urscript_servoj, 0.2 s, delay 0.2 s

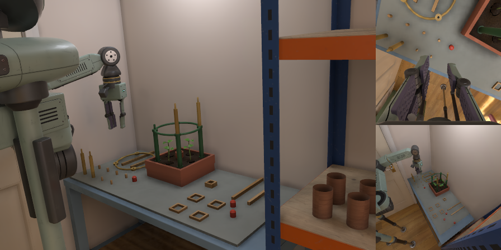R joints -73 107 70 102 68 105 132, 658 150 232, -1 -1 -100, 24 -97 1, 30. Torso joints 619. Base. Camera -314 -734 543, 83 50 -25, 50 -87 -7
servoj([-1.2818, 1.8687, 1.2303, 1.7715, 1.1885, 1.8282, 2.3084])
rq_move(192)
set_torso([0.619])
set_base([0.000, 0.000, 0.0000])

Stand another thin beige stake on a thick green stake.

servoj([-1.4492, 1.8135, 1.3242, 1.7945, 1.2666, 1.7493, 2.4541])
set_torso([0.618])
